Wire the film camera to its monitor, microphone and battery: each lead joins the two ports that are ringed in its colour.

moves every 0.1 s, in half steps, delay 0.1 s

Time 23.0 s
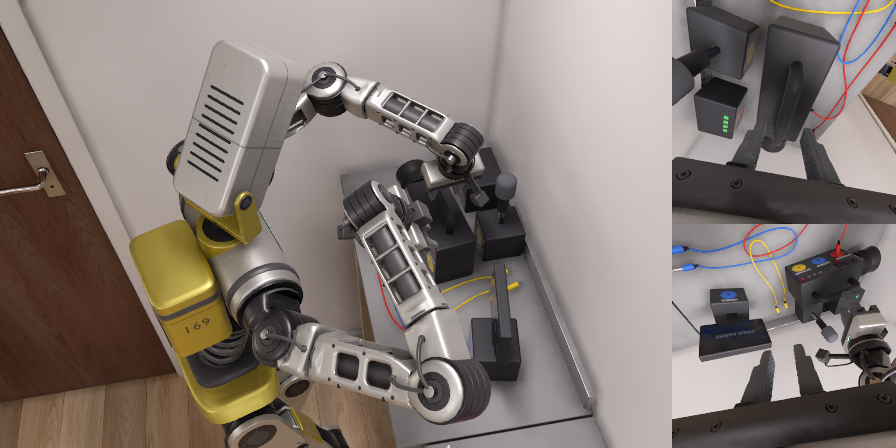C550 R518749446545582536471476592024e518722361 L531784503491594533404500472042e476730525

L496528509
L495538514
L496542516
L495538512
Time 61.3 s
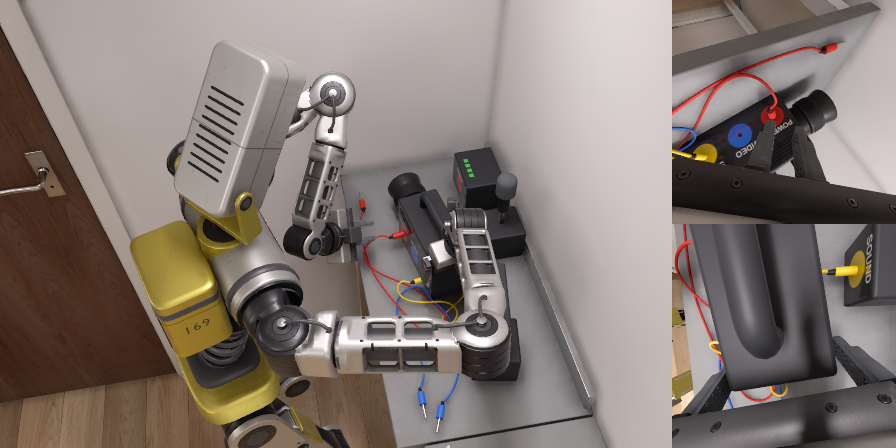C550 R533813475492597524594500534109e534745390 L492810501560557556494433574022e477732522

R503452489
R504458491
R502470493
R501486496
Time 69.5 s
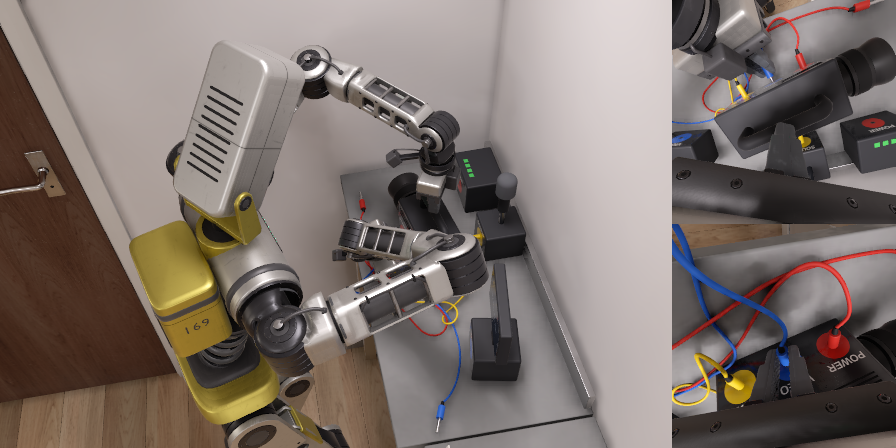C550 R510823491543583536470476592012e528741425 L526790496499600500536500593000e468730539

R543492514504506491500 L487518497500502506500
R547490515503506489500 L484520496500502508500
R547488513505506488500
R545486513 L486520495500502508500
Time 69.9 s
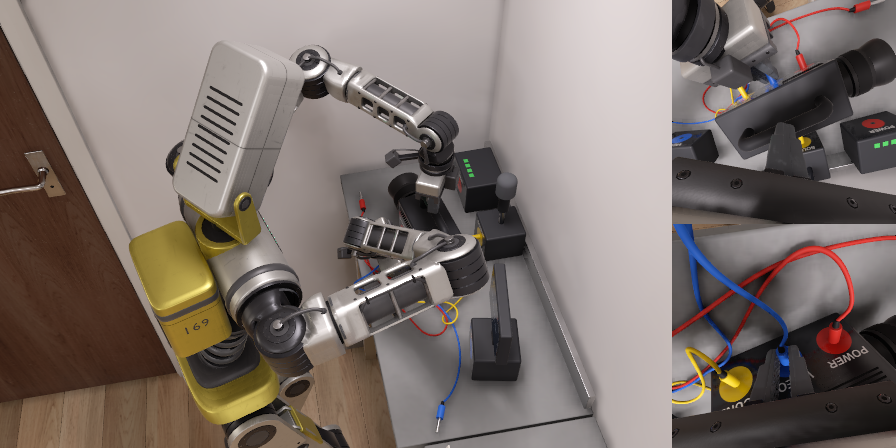C550 R512823491544583536470476592013e529741424 L525790496499600500536500593000e468730539

hold
R538488511
hold
hold
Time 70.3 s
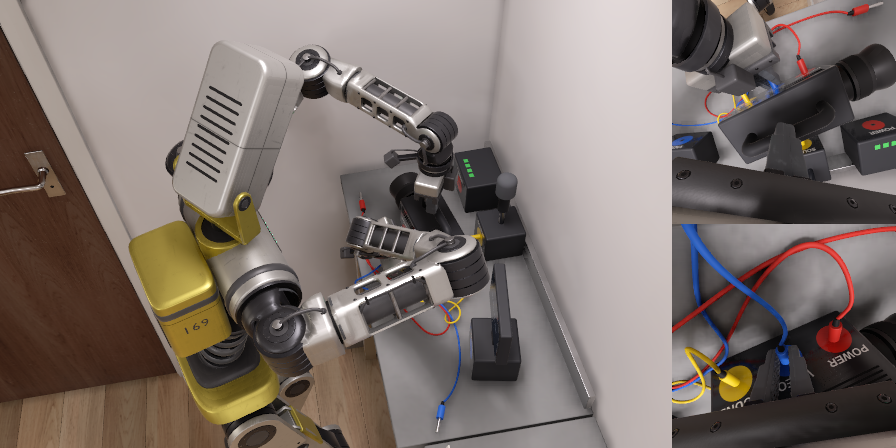C550 R514823492544582536470476592013e529741424 L524790496498600500536500593000e468730539

R525490508504504491500 L496520499
R516494504503502495500
R507496502501500498500 L498520500499500504500
R498500500500500500500e497494505 L500518502
R496500501
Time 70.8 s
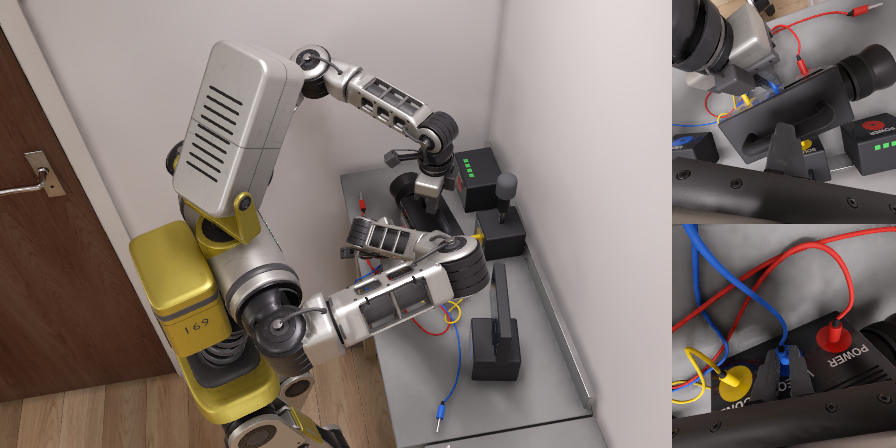C550 R514823492544582536470476592013e529740424 L524790496497600500536501593000e468730539

R496500501500498500500
hold
hold
R496500499500500502512 L502518501
R496498499 L502514501500500500500
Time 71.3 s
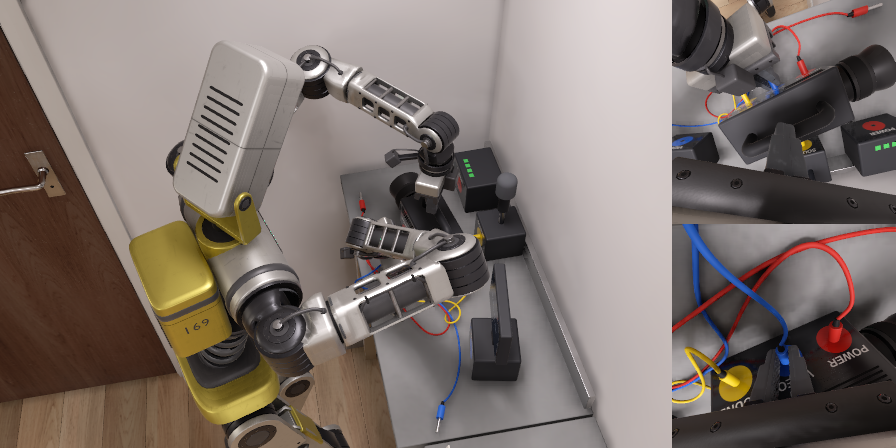C550 R514823492545582536470476592013e529740424 L524790496497600500536501593000e468730538

R493492496 L502500501501500498500
R494484493 L500482502501500496500
R491472488 L499466502
R486464485 L498462500500498498500
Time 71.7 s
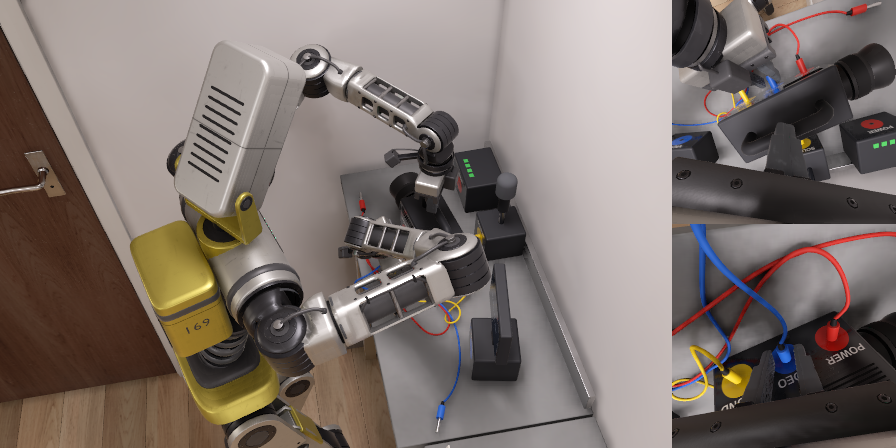C550 R513820491544582536470475592025e529738423 L525787496499600501536500593000e467728539

R487470489 L500476500
R492480492
hold
R500498500
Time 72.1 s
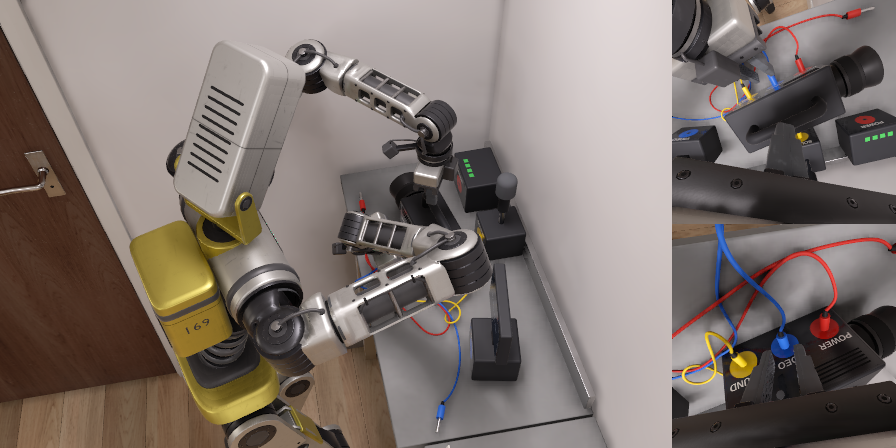C550 R510814488544582536470475592025e528735422 L524783496500600500535500594000e466727539

hold
hold
R499496494499506504500 L502492493496496499500
R500490484501514510500 L506482484491488498500
R503488462500526516500 L516472465483478498500
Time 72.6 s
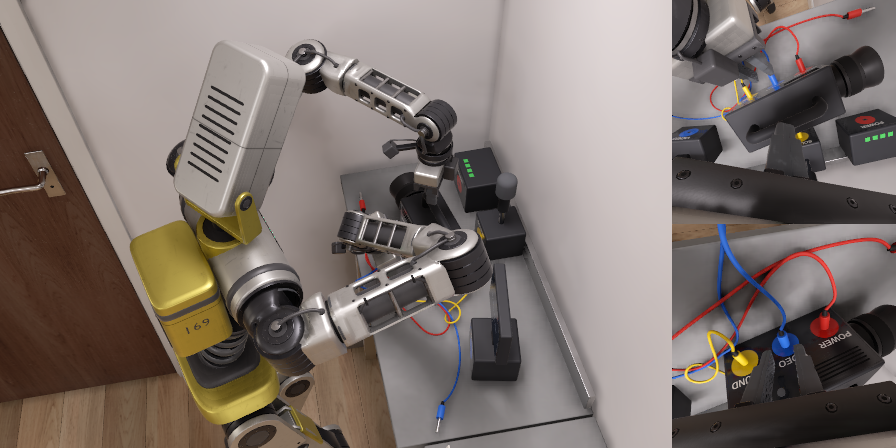C550 R510813487543583535474475593025e529734420 L525782495500600498533502594000e466726539

R507490445500540523500 L527468442475468498500
R513494429501550527500 L536466423471462501500
R515498420499554527503 L540464414468460502500e527498460
R516502416496556526500 L541466409466458504500
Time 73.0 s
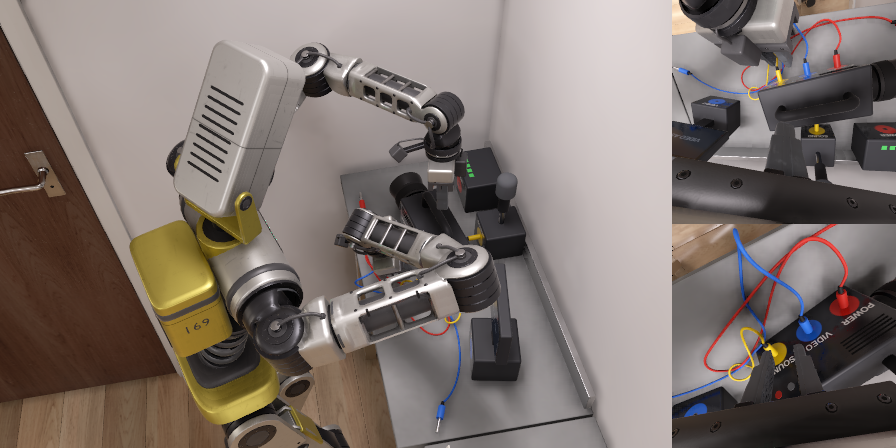C550 R512811474537590523509472596025e532735406 L531774482502598480509520598000e471726532

R516502417496556524500e505500431 L541468409467458506500
R516504417495558520500 L543472409468460510500
R518504415494558516500 L544472406466462511500
R518506415491558515500 L544476406464462513500
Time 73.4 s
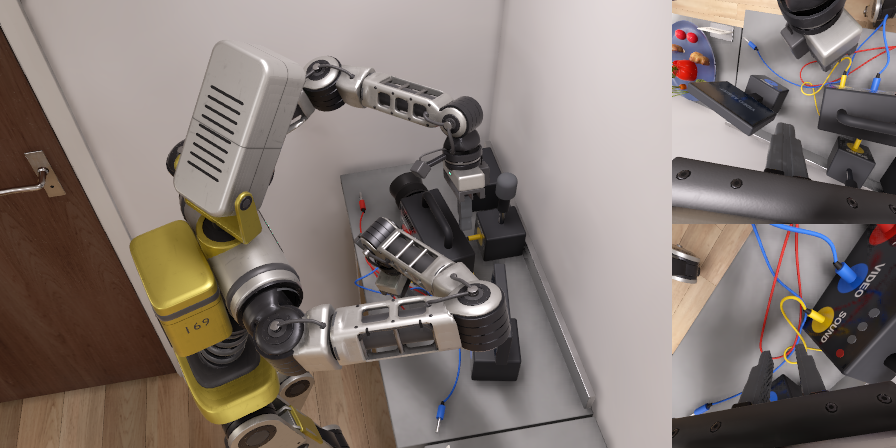C550 R514812458528596508548479585028e533735394 L539768464506591460480541589000e475728524

R518508417489560513500 L541480409465464515500
R516510417488560509500 L537488416467468517500
R516510417487560507500 L531494428469472516500
R516510417485558506500e485504450 L523502451476480512500
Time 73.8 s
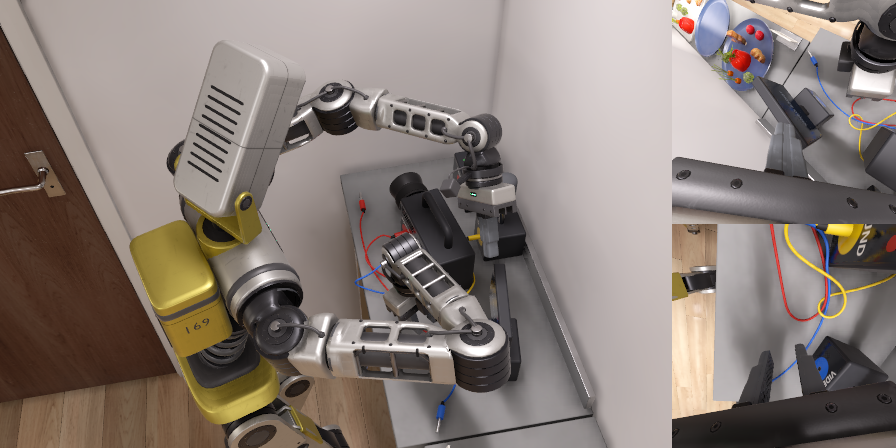C550 R518813439518598490583490555028e531737380 L547764443509579439452557567000e480732512

R519510419484558502500 L512508474485488508500
R519512419483558498500 L506506490495494503500
R517514419481558497500 L501502498
R515516428480554495500
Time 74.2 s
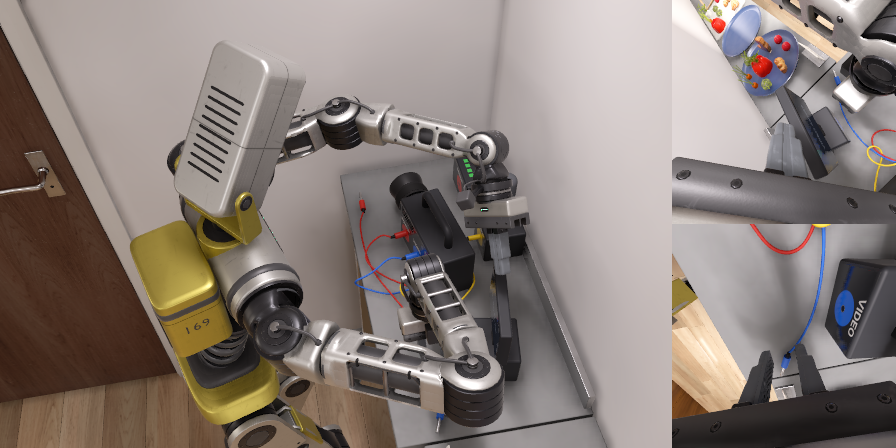C550 R521816421507596474599496514028e527739368 L550764436510572431441560554000e482736508

R512516441482548494500
R508514459486534495500
R504510474491520496500
R501506489495508497500
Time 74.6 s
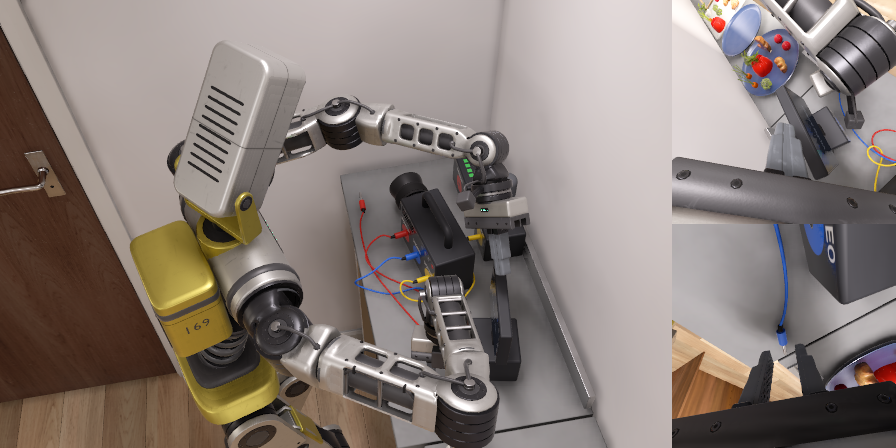C550 R523819407498592460597493479028e525742362 L550765436510572431441560554000e482736508

R501502498498502499500
hold
hold
R497514497
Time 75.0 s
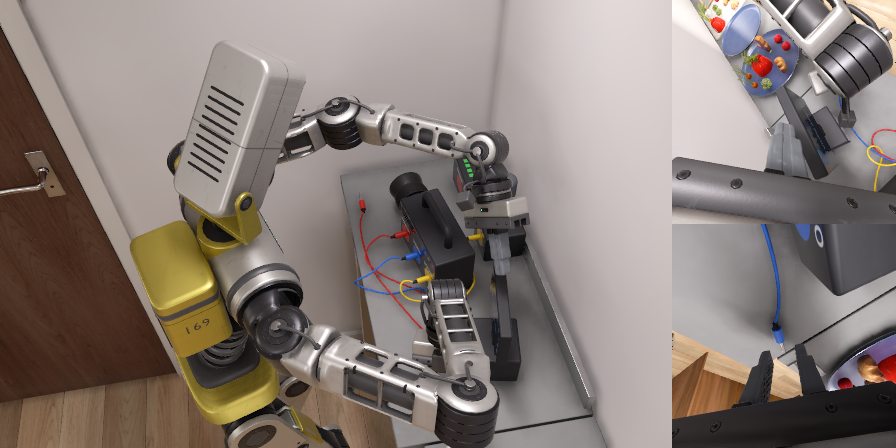C550 R524820406498591458596491475028e525743362 L550765436510572431441560554000e482736508

R496530493
R496542491502502501500
R498544490e499528494
R499538494
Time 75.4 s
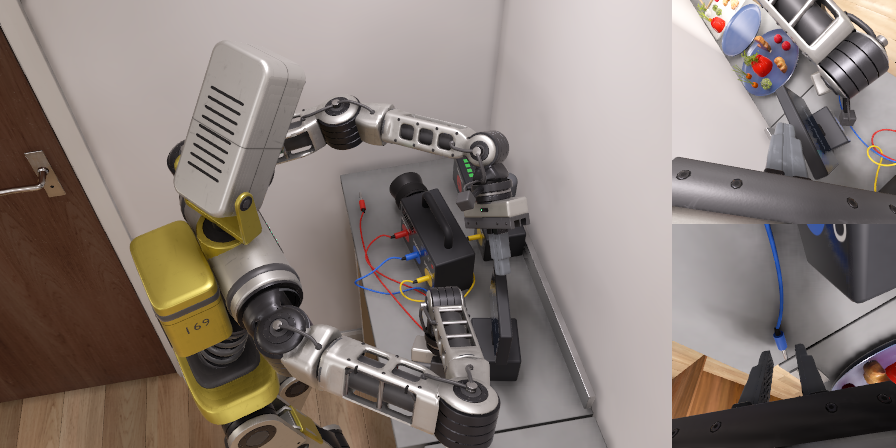C550 R523826405497591459596491474028e525745362 L550765436510572431441560554000e482736508

R500530498
R498516500
hold
R500504498500500500473
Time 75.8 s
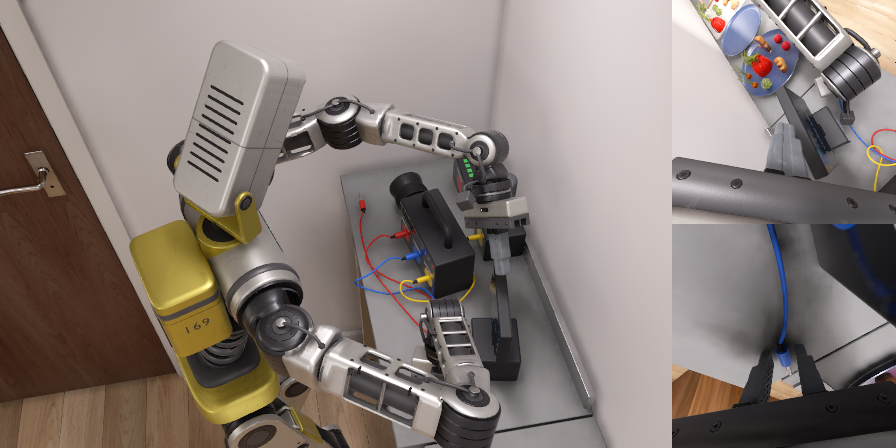C550 R523832404497591459596492474027e525749362 L550765436510572431441560554000e482736508

hold
hold
hold
hold
hold
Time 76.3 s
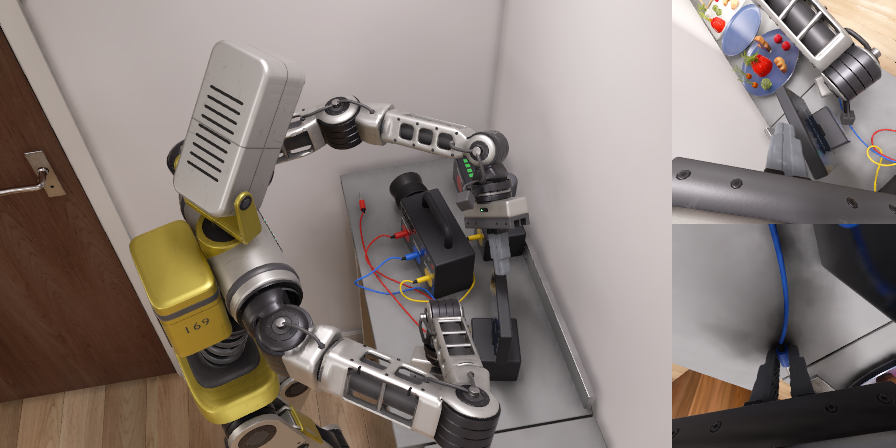C550 R522832404496591459596492474013e525749362 L550765436510572431441560554000e482736508

R502500500 L502504500499494504500
R502494500 L504512501497488511500
R500484502 L507522502495476522500
R497476505500498500500 L507528504495468530500
